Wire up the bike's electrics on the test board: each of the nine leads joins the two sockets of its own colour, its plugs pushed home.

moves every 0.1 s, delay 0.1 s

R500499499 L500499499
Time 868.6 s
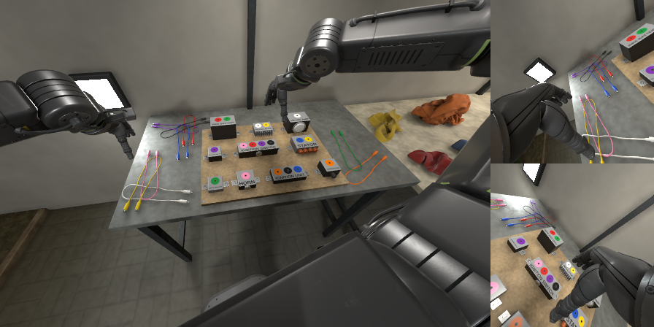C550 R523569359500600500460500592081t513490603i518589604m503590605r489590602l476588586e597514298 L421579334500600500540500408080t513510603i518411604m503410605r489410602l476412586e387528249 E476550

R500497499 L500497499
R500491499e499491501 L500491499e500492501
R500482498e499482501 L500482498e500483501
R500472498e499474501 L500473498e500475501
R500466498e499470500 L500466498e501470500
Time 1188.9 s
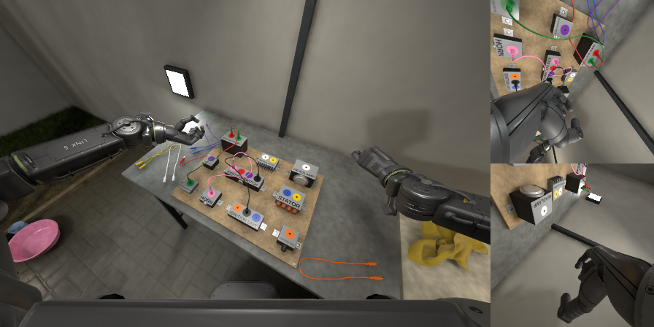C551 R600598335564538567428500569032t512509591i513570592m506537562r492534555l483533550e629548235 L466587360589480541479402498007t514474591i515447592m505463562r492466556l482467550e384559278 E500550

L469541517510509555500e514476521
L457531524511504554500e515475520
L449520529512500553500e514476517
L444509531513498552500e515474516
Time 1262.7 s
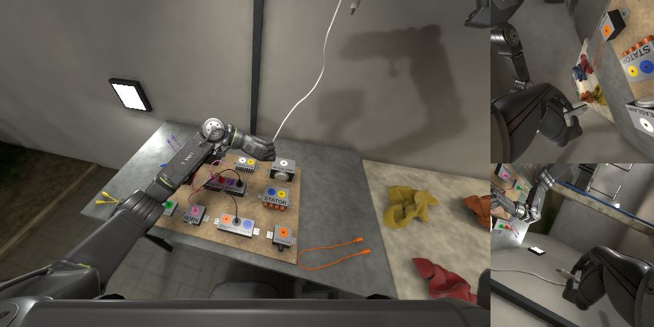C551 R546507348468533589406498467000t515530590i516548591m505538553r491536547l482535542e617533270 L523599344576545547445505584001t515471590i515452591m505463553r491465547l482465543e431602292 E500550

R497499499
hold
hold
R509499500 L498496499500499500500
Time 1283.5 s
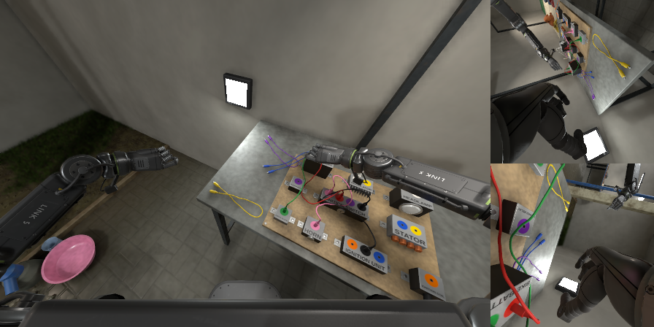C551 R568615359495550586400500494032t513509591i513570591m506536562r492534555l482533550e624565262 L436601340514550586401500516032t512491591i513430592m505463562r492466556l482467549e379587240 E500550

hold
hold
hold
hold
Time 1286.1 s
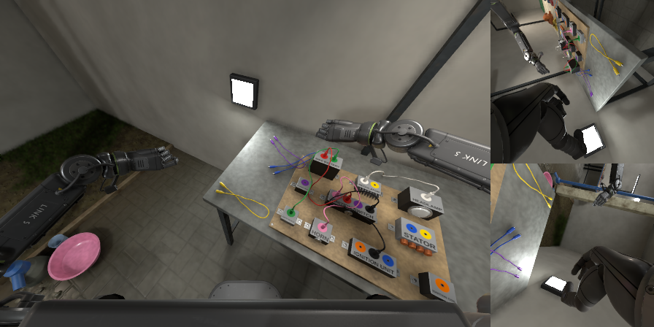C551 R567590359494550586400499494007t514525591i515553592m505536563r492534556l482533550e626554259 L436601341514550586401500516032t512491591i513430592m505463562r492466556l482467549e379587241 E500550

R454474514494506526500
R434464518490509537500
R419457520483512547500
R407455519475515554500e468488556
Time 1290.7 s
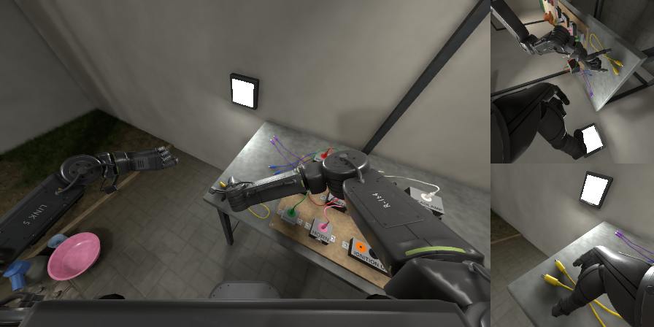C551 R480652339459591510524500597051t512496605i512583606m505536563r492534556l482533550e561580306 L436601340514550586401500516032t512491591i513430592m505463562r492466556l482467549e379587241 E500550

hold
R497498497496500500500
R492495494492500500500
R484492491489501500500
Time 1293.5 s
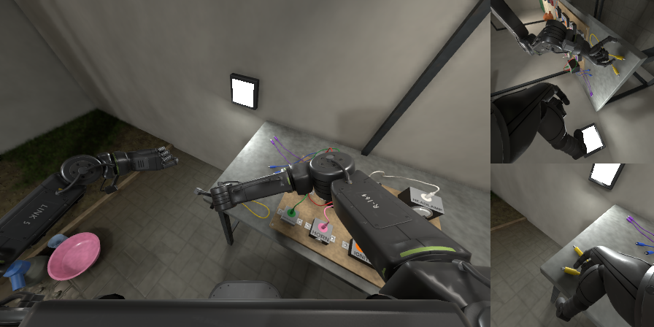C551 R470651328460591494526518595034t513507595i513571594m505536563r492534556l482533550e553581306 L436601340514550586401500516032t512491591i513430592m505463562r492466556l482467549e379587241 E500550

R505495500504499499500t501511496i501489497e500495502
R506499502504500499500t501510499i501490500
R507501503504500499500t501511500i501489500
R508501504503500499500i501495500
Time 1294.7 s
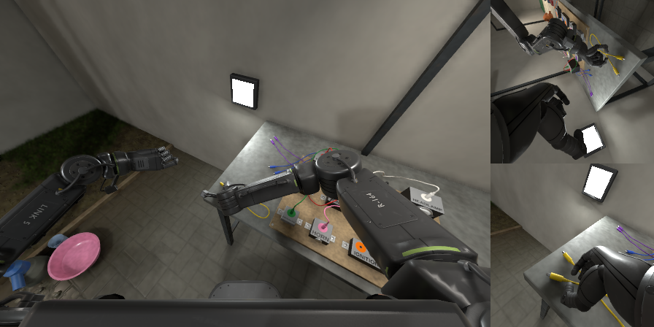C551 R477651332463593505526505596004t515526589i515550590m505536561r492534555l482533549e557580306 L436601340514550586401500516032t512491591i513430592m505463562r492466556l482467549e379587241 E500550

R506501502t500499501i499504501r500500501l500500501
R505501501503500499500
R503500500503500499500
hold
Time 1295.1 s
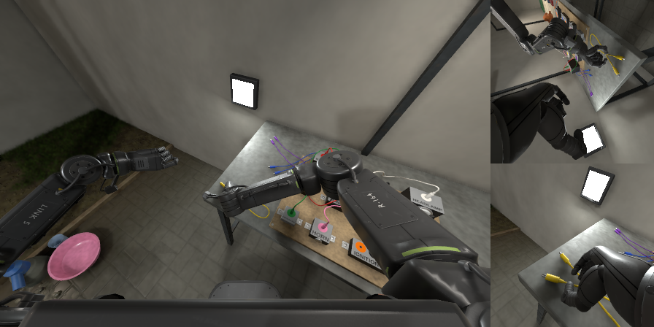C551 R479652333464593508526501597007t514525590i515553591m505536563r492534556l482533550e557580306 L436601340514550586401500516032t512491591i513430592m505463562r492466556l482467549e379587241 E500550

R501499499
R501499499501500500500
hold
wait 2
R495504502501495505500
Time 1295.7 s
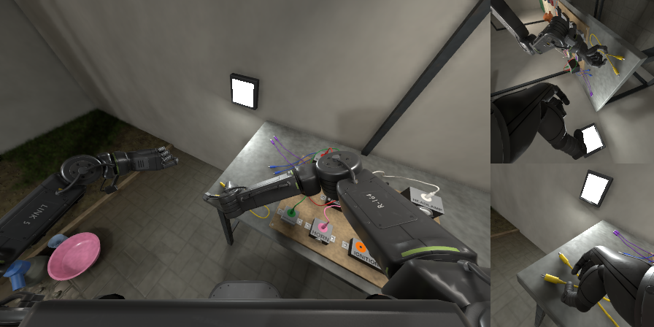C551 R479652333464593510526500597007t514525590i515554591m505536563r492534556l482533550e557581306 L436601340514550586401500516032t512491591i513430592m505463562r492466556l482467549e379587241 E500550

R489508504502491509500
R486513505502487513500e510519491
R486515504502487513500
R490515503502490510500
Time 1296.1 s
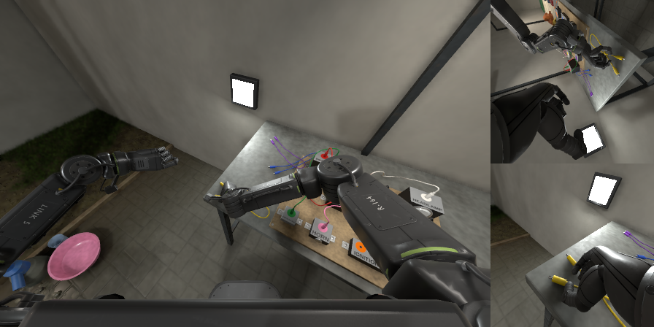C551 R474655334453588506515501599007t514525590i515554591m505536563r492534556l482533550e560585304 L436601340514550586401500516032t512491591i513430592m505463562r492466556l482467549e379587241 E500550

R495515501
R498513500
R499510499
R500506499
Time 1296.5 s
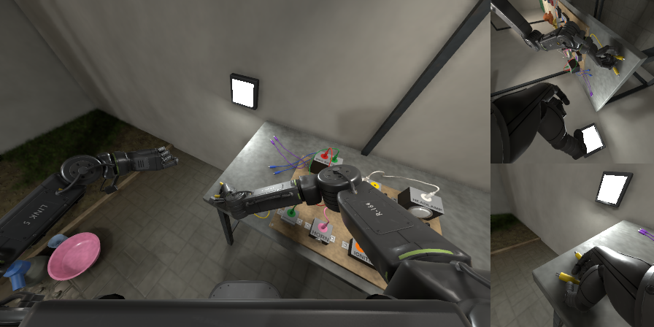C551 R472660335449586505510500600007t514525590i515554591m505536563r492534556l482533550e560589302 L436601340514550586401500516032t512491591i513430592m505463562r492466556l482467549e379587241 E500550

hold
hold
hold
R501500499
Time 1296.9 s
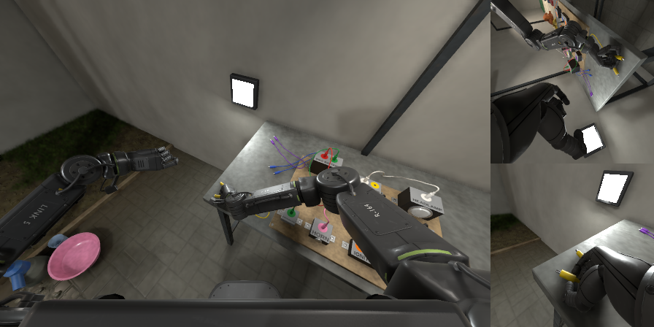C551 R472661335449586505510500600007t515525590i515554591m505536563r492534556l482533550e559590302 L436601341514550586401500516032t512491591i513430592m505463562r492466556l482467549e379587241 E500550

Rt500505500i501495500
hold
hold
Rt500498500i499500500
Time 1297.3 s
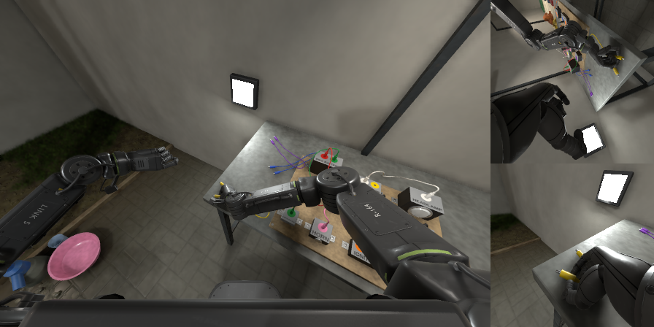C551 R472661335449586505510500600002t515529590i515550592m505536563r492534556l482533550e559590302 L436601341514550586401500516032t512491591i513430592m505463562r492466556l482467549e379587241 E500550

Rt500504498i501494497m500500499r500500499l500500499
Rt501510494i502488493m500500497r500500497l501500498
Rt502516491i504484490
Rt501512494i502489494m500500497l501500498
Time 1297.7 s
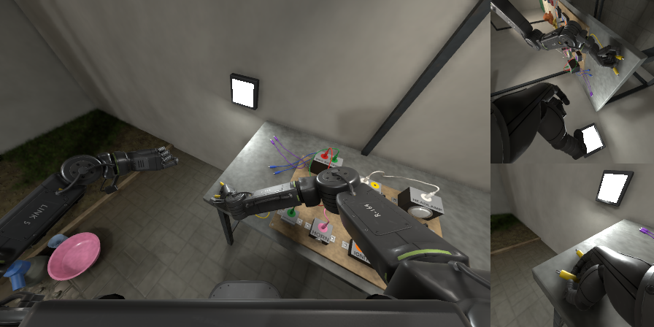C551 R472661335449586505510500600000t515529589i515548590m505536560r492534554l482533549e559590302 L436601341514550586401500516032t512491591i513430592m505463562r492466556l482467549e379587241 E500550

Rt500506498i501494498m500500497r500500498l501500498
Rr500500498
Rt501507497m500500497r500500498l500500498
Ri501493496r500500498l500500498
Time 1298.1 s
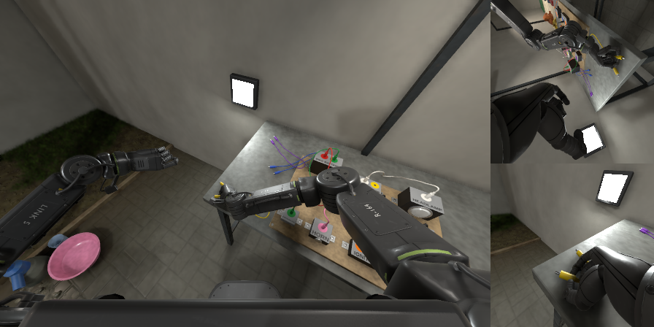C551 R472661335449586505510500600000t515529590i515548591m505536557r492533551l483533547e559590302 L436601341514550586401500516032t512491591i513430592m505463562r492466556l482467549e379587241 E500550

R501499499
R501496499m500500498r500500498l500500498
R501489499
R501480499
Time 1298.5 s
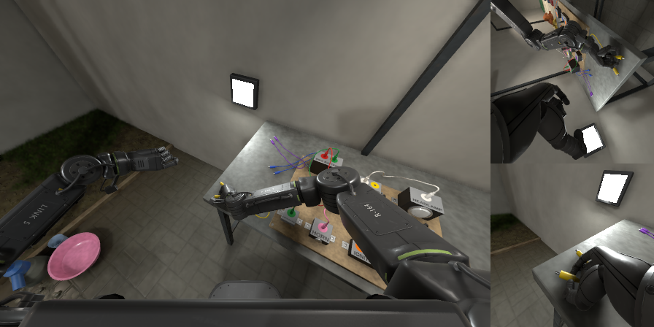C551 R472660335449586505510500600000t515529590i516548591m505536554r492533549l482533544e560589302 L436601340514550586401500516032t512491591i513430592m505463562r492466556l482467549e379587241 E500550

R501474499m500501499r500501499l500501499e505484508
R501473500e505483508
R501478499e503485507
hold
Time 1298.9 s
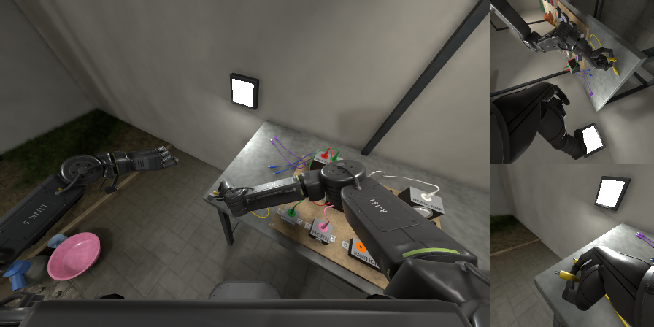C551 R472652335449586505510500599001t515529590i516548591m505537553r492534548l482534544e562584304 L436601340514550586401500516032t512491591i513430592m505463562r492466556l482467549e379587241 E500550

Rm500501499r499501499l500501499
R501498499
hold
hold
R501490499r500501499
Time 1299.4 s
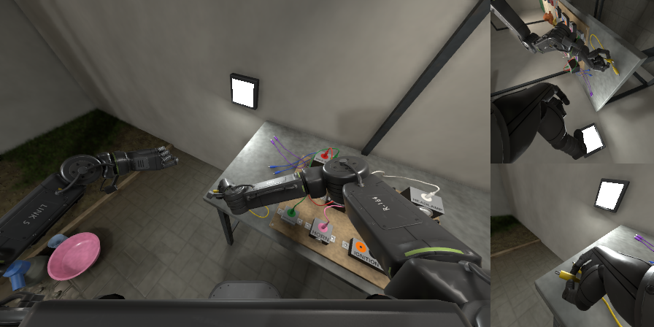C551 R472650335449586505510500600001t515529590i516548591m505538552r491535547l482535543e562583305 L436601340514550586401500516032t512491591i513430592m505463562r492466556l482467549e379587241 E500550

R501480499
R501465499
R502454500e508472509
R502443499500498499500e508462511
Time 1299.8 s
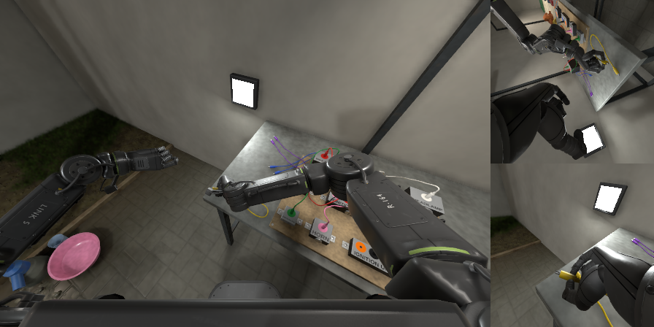C551 R472641335449586505510500599001t515529590i516548591m505538552r491536547l482535543e564578306 L436601340514550586401500516032t512491591i513430592m505463562r492466556l482467549e379587241 E500550

R502435499500495497500t501509496i501491495e509454511
R503430500500493495500t501511495i501489494e509446510
R504428500500491493500t501512494i501488493e509444507
R505427500500489492500t502514493i501487492e508441505
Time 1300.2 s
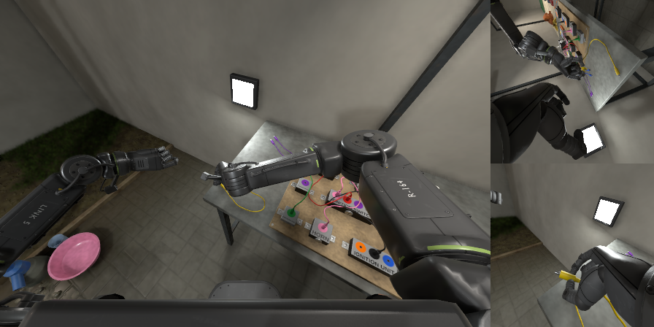C551 R473620335452588502504499600001t514529590i518548591m505538552r491536547l482535543e567562310 L436601340514550586401500516032t512491591i513430592m505463562r492466556l482467549e379587240 E500550

R506427500500488491500t503516492i500486491e508439500
R507427499501487490500t504516491
R508427499502486489500
R510427499502485488500
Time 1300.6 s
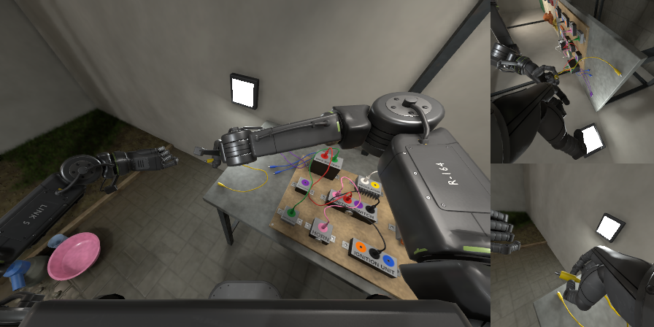C551 R475596335463593497490499599001t514530590i516548591m505538552r491536547l482535543e570543309 L436601340514550586401500516032t512491591i513430592m505463562r492466556l482467549e379587240 E500550

R511427500503483488500e508449487
R513428500503482487500
R514429500504481487500
R515432499505481486500
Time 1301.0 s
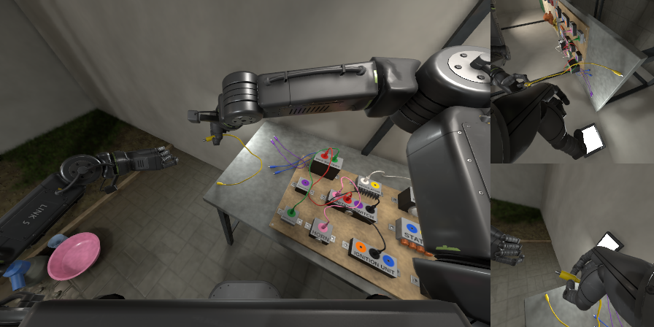C551 R480573336477597495471498596001t514530590i516548591m505538552r491536547l482535543e573527305 L436601340514550586401500516032t512491591i513430592m505463562r492466556l482467549e379587241 E500550

R516435499507481487500
R517440499508480487500e505473486
R518444499508480487500e505475486
R519448499509480487500e505472483
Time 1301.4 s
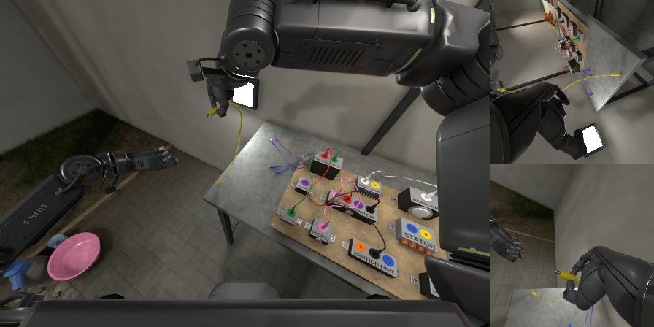C551 R485553336493600500450497586001t514530590i516548591m505538552r491536547l482535543e575518300 L436601340514550586401500516032t512491591i513430592m505463562r492466556l482467549e379587240 E500550

R520452499509481488500e505475483
R520455498510481489500e507477482
R520458498511480489500e508479481
R520461498512480490500e510483483
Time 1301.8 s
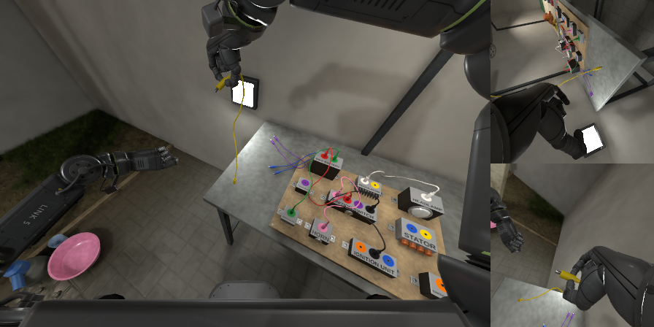C551 R492537336505599510431496573001t514530590i516548591m505538552r491536547l482535543e577510294 L436601341514550586401500516032t512491591i513430592m505463562r492466556l482467549e379587241 E500550

R520465499512481491500
R515476499509487494500t502512494i502489494r500501500
R509487499t502507497i501494497
hold
